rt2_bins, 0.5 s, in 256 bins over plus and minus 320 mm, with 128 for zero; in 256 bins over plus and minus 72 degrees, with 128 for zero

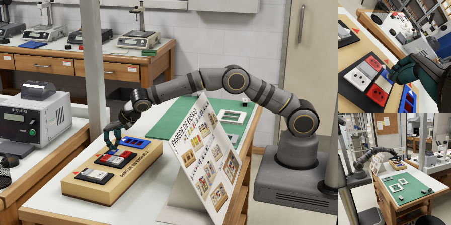R 670 175 88, 1 -1 -100, 100 -8 2, 1, tips 11 34 103, 18 47 105, 4 48 105. Base. Camera 22 1450 793, 30 -88 -38, -95 -32 0

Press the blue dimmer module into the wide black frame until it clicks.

0 128 128 136 128 128 128 142 129 120 127 128 133 128 128 132 128 128 128 128
